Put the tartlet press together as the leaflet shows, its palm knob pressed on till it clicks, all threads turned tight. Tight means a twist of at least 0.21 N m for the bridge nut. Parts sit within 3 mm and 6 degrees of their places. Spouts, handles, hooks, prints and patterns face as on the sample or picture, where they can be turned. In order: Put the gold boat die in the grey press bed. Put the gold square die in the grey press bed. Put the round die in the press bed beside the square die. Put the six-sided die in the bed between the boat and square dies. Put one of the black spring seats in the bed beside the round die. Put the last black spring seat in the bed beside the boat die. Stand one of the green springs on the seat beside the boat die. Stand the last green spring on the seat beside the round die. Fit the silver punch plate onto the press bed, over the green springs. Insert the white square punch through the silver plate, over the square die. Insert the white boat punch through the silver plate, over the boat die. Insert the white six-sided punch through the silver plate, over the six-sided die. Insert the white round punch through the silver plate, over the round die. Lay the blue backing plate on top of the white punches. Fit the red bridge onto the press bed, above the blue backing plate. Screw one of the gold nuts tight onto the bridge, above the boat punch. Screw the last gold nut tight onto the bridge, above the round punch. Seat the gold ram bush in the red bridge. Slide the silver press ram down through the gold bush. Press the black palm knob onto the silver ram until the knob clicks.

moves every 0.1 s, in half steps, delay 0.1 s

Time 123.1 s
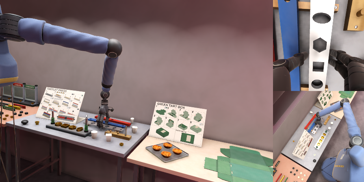C510 R442647650500600500462500408060t500458677i515540678m485540678e460489569

Rt500505500i500500499m500501500
Rt500501500i500501500m500501500
Rt500508498i500493499m500493499
Rt500517495i500484497m500485497
Rt500524492i500478495m500479495
Rt500524493i500480495
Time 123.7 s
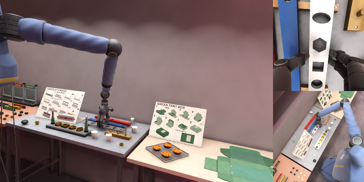C510 R442647650500600500461500408053t500463676i515537678m485538678e460489569

Rt500525493i500480495
hold
Rt500524493
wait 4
R498494499
hold
hold
R498472496
R495446497
R488424497
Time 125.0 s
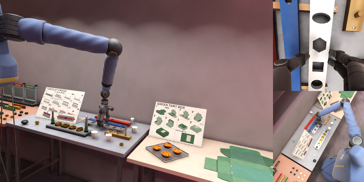C510 R442644649500600500461500408052t500463676i515537678m485537678e460488568

R477410496
R453412493e506470482
R427426490e503478490
R414438489e501484503
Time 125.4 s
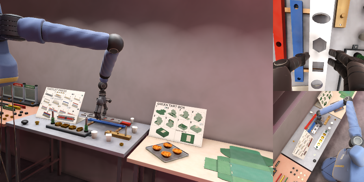C510 R434626648500600501462501408052t500463676i515537678m485537678e462482562

R409446486
R407448485
R407448485
R406448487
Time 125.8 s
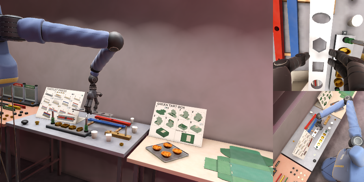C510 R415615646500600501461501408052t500463676i515537678m485537678e462479562

R406450487e493488531
R407450485
R409452486499498502500
R416466485
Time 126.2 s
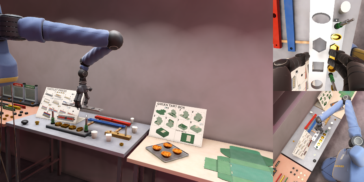C510 R395605643500600501462501408052t500463676i515537678m485537678e461476568

R430484489e487498541
R457508494
R483522497
R499518497
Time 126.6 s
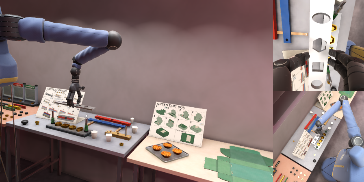C510 R383604641500600501462501407052t500463676i515537678m485537678e458476577

hold
hold
hold
hold
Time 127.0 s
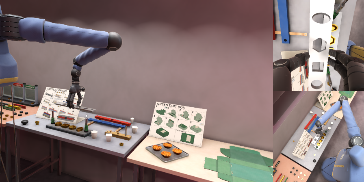C510 R383606641500600500462500407052t500463676i515537678m485537678e458477578

hold
R497496498
R497496498
hold
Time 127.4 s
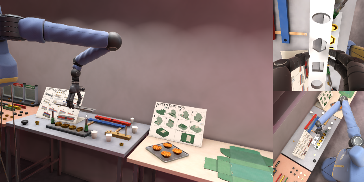C510 R383607641500600500462500407052t500463676i515537678m485537678e458478578

hold
R488496477
R479496453
R474498438499500497500e507502481
R471500434
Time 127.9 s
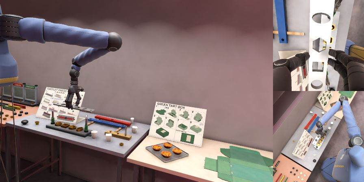C510 R381607636500600501462500407052t500463676i515537678m485537678e459478576

R475506451
R486514469
R492522486
R498526496
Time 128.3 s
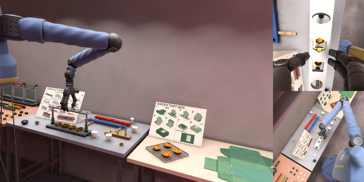C510 R376609625501600500462501407052t500463676i515537678m485537678e459480574

R498524499
R497520498
R497514498500500500500
R497508498
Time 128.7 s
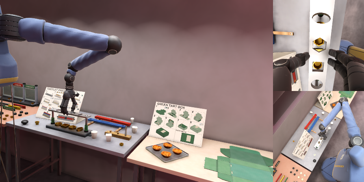C510 R376616625501600500462500407052t500463676i515537678m485537678e459484575

R498506499
R498504499
R498500499
R497496498
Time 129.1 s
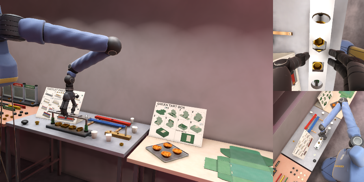C510 R376619625501600500462500407052t500463676i515537678m485537678e458485576

hold
hold
R498514499e497504501
R498534499e496516502
R497542498e497522501
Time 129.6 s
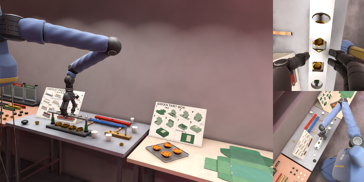C510 R376620625501600500462500407052t500463676i515537678m485537678e458486577

R498540496e498520499
R497528498e501512498
R498514499
R498502499
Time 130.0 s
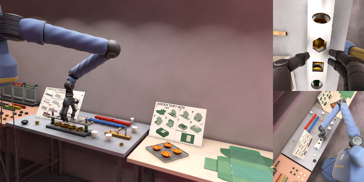C510 R376630625501600500462500407052t500463676i515537678m485537678e457490579

hold
hold
R497500498t500512497i500489498m500490498
Rt500499500i500499500m500499500
